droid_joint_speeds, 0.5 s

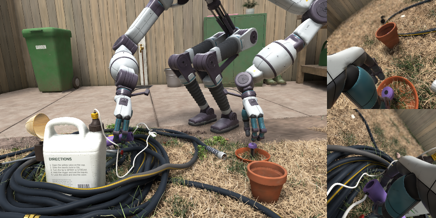R joints 88 11 -84 72 21 -39 20, 765 182 163, 19 -10 -98, 56 83 2, 27, tips 25 32 153, 33 81 155, 5 79 154. L joints -3 45 -17 113 -27 -67 121, 264 455 118, 2 4 -100, -47 -88 -4, 45, tips 22 -26 153, 30 -91 154, 6 -91 154. Torso joints 89. Camera 1160 1026 494, -57 -79 -23, -80 60 -4

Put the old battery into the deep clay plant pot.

[0.00, 0.00, 0.00, 0.01, 0.00, 0.00, 0.00, 0.90, 0.000, 0.000, 0.000, 0.000, 0.000, 0.000, 0.000, 0.000, 0.000, 0.09, -0.07, -0.06, -0.16, -0.05, 0.08, 0.02, 0.63, 0.000, 0.015, 0.001, 0.000, -0.007, 0.002, 0.000, -0.001, 0.002, -0.002]
